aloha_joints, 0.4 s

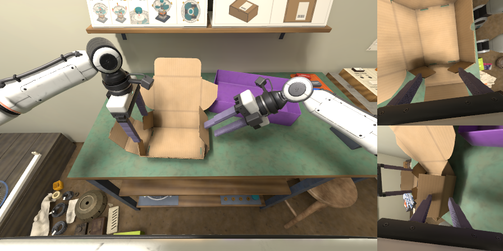R joints 50 50 -56 102 102 -63 38, 459 -86 100, 3 74 -67, -3 -67 -74, 50. L joints 73 39 -71 99 78 -96 -36, 479 174 95, 2 -5 -100, -100 4 -3, 109. Torso joints 353. Base. Head 0 52. Camera 145 0 515, 62 0 -78, 0 -100 0
[1.271, 0.687, -1.247, 1.723, 1.369, -1.676, -0.626, 0.85, 0.876, 0.871, -0.978, 1.774, 1.785, -1.101, 0.670, 0.39, 0.353, 0.000, 0.000, 0.000, -0.001, 0.902]

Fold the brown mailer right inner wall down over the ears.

[1.257, 0.659, -1.257, 1.719, 1.368, -1.676, -0.601, 0.54, 0.877, 0.869, -0.978, 1.770, 1.785, -1.104, 0.669, 0.39, 0.352, 0.000, 0.000, 0.000, -0.001, 0.901]
